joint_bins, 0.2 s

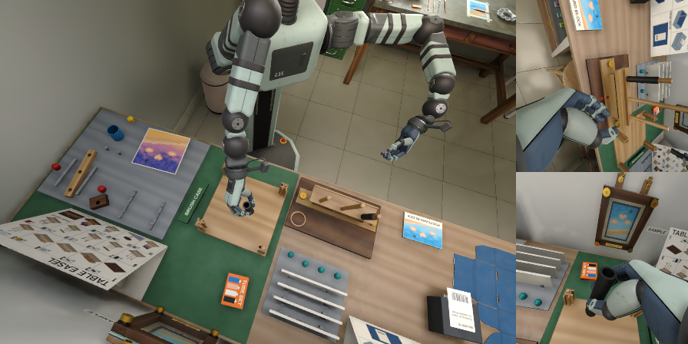R joints 148 -11 -25 121 -16 11 67, 540 -289 254, 41 39 -82, 53 -84 -14, 14, tips 12 25 104, 20 49 105, 5 53 106, -9 37 47. L joints 104 73 70 101 35 -32 40, 512 225 242, 13 -99 -4, -35 -9 93, 20, tips 12 -23 105, 18 -55 105, 3 -55 105, -10 -56 102. Torso joints 762. Base. Camera 734 -357 962, -38 17 -91, 34 94 3

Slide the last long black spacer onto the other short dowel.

138 127 158 122 147 114 134 1 128 129 128 128 128 128 128 127 127 128 128 128 128 128 128 128 128 128 128 61 128 128 128 128 128 128 128 128 128 128 128 128 129 128 128 128
